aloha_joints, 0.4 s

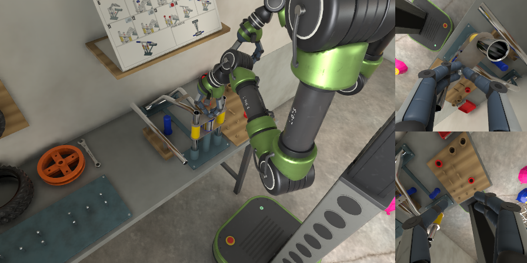R joints -6 -3 122 30 -92 137, 455 -127 304, 0 0 -100, -54 -84 0, 48, tips 0 -33 145, 12 32 146, -12 32 146. L joints -28 -13 120 -32 -84 -126, 397 120 230, -1 -1 -100, 87 49 -1, 2, tips 0 12 144, 12 -7 145, -12 -8 145. Torso joints 833. Base. Camera -62 656 960, 44 -46 -77, -69 -72 4
[-0.481, -0.231, 2.089, -0.564, -1.461, -2.199, 0.02, 0.000, 0.012, 0.144, 0.012, -0.007, 0.145, -0.012, -0.008, 0.145, -0.104, -0.045, 2.134, 0.525, -1.602, 2.392, 0.38, 0.000, -0.033, 0.145, 0.012, 0.032, 0.146, -0.012, 0.032, 0.146, 0.833, 0.000, 0.000, 0.000]

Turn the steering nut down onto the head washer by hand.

[-0.367, -0.300, 2.144, -0.191, -1.170, -2.848, 0.02, 0.000, 0.012, 0.144, 0.012, -0.008, 0.145, -0.012, -0.009, 0.145, -0.104, -0.044, 2.133, 0.524, -1.603, 2.392, 0.38, 0.000, -0.034, 0.145, 0.012, 0.032, 0.146, -0.012, 0.032, 0.146, 0.833, 0.000, 0.000, 0.000]
